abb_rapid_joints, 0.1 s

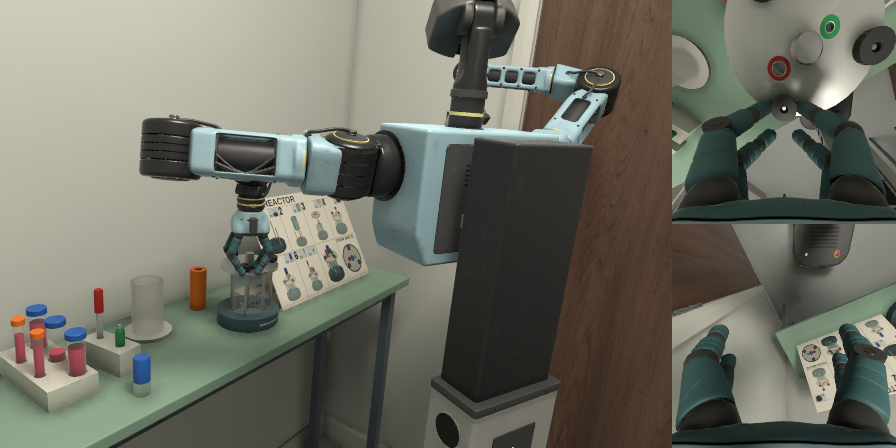R joints -2 125 24 115 -49 92 124, 366 -301 411, 0 0 -100, 0 100 0, 112, tips 19 -66 131, 19 66 131, -19 66 131, -19 -66 131. L joints 101 74 -113 126 -95 78 -49, 380 276 163, 0 0 -100, -19 -98 0, 24, tips 19 20 131, 19 -20 131, -19 -17 131, -19 17 131. Torso joints 770. Base. Camera -627 680 546, 82 -51 -24, -51 -86 8
T_ROB_R: MoveAbsJ [-1.7,125.0,23.9,115.3,-49.5,91.7,124.2], vmax, fine, tool0;
T_ROB_R: g_MoveTo 111.7;
T_ROB_R: Set_thumb [18.6,-65.8,131.2];
T_ROB_R: Set_index [18.6,65.7,131.2];
T_ROB_R: Set_middle [-18.6,65.7,131.2];
T_ROB_R: Set_ring [-18.6,-65.7,131.2];
T_ROB_L: MoveAbsJ [101.5,74.0,-113.1,125.9,-94.7,78.3,-49.1], vmax, fine, tool0;
T_ROB_L: g_MoveTo 23.8;
T_ROB_L: Set_thumb [18.5,20.2,131.3];
T_ROB_L: Set_index [18.6,-19.7,131.1];
T_ROB_L: Set_middle [-18.6,-16.6,130.9];
T_ROB_L: Set_ring [-18.6,17.5,130.8];
Set_torso [770.2];
Set_base [0.0,0.0,0.0];

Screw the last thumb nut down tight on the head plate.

T_ROB_L: g_MoveTo 25.1;
T_ROB_L: Set_thumb [18.5,21.0,131.1];
T_ROB_L: Set_index [18.6,-21.0,130.8];
T_ROB_L: Set_middle [-18.6,-11.6,130.9];
T_ROB_L: Set_ring [-18.6,13.5,130.9];
Set_base [-0.1,0.2,0.0];
